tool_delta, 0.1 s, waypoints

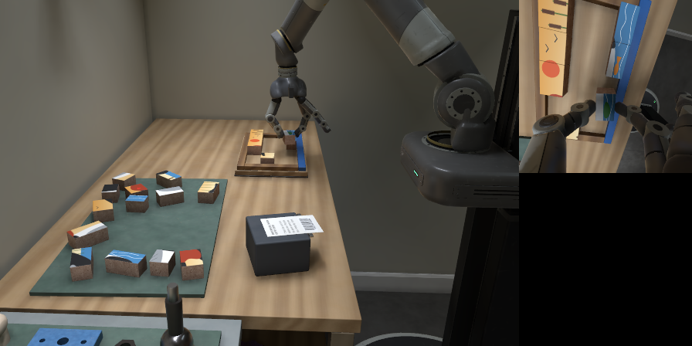R 97 426 1442, 5 100 1, 99 -5 10, 30, tips 0 -28 176, 30 116 163, 0 25 178, -30 116 164. Base. Camera 527, 0 37 93, 100 0 0

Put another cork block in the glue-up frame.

R509506501500500508485t500502499i500500500m500496499r500500500 B500500499
